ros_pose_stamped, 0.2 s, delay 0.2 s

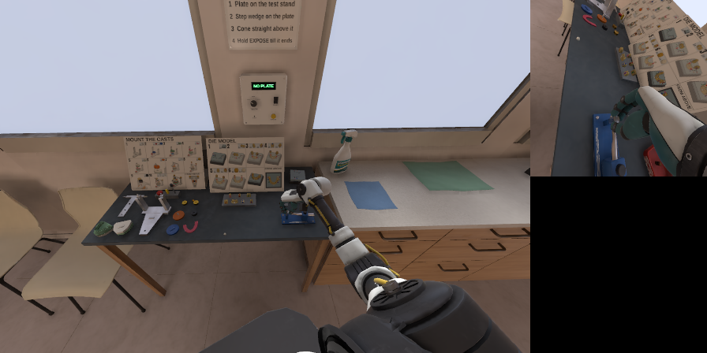R 488 -359 66, -1 0 -100, 83 56 -1, 8, tips 14 36 125, 24 58 125, 6 58 126, -9 40 60, -21 40 55. Base. Head -26 41. Camera 67 -43 728, 68 -32 -66, -43 -90 0
pose: {position: {x: 0.4881, y: -0.3591, z: 0.0656}, orientation: {x: -0.469, y: -0.883, z: 0.002, w: 0.003}}
gripper: {position: 0.0077}
thumb: {thumb_x: 0.0137, thumb_y: 0.0356, thumb_z: 0.1250}
index: {index_x: 0.0243, index_y: 0.0582, index_z: 0.1254}
middle: {middle_x: 0.0064, middle_y: 0.0583, middle_z: 0.1258}
ring: {ring_x: -0.0095, ring_y: 0.0398, ring_z: 0.0604}
little: {little_x: -0.0207, little_y: 0.0401, little_z: 0.0546}
base: {forward: 0.0000, left: 0.0000, turn_left: 0.000}
head: {pan: -0.446, tilt: 0.712}

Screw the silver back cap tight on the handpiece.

pose: {position: {x: 0.4876, y: -0.3569, z: 0.0660}, orientation: {x: -0.783, y: -0.622, z: -0.001, w: 0.000}}
gripper: {position: 0.0000}
thumb: {thumb_x: 0.0160, thumb_y: 0.0440, thumb_z: 0.1229}
index: {index_x: 0.0233, index_y: 0.0540, index_z: 0.1245}
middle: {middle_x: 0.0062, middle_y: 0.0531, middle_z: 0.1237}
ring: {ring_x: -0.0104, ring_y: 0.0415, ring_z: 0.0583}
little: {little_x: -0.0208, little_y: 0.0410, little_z: 0.0531}
base: {forward: 0.0001, left: -0.0001, turn_left: 0.000}
head: {pan: -0.444, tilt: 0.711}
